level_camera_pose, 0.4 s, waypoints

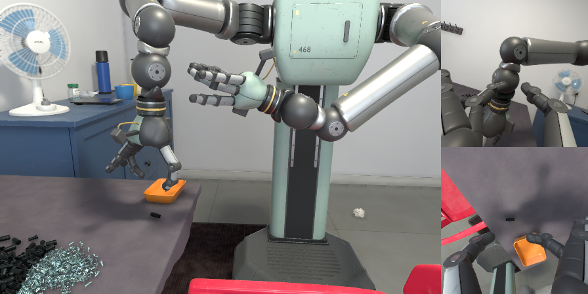R -151 247 640, -7 100 3, -88 -8 47, 51, tips 0 -43 139, 23 101 131, 0 26 131, -23 103 129. L -48 16 655, -93 -37 -8, 0 -21 98, 22, tips 0 21 145, 23 -103 129, 0 -19 146, -23 -103 129. Camera 334, 0 26 97, 100 0 0
R462562410493600503412492547051t500500500i500500500m500500500r500500500 L488504414407463492500479598022t500500500i500500500m500500500r500500500

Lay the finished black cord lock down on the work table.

R462555410493600504412492547046t500505495i500503498r500499500 L488504414407463492500479598023
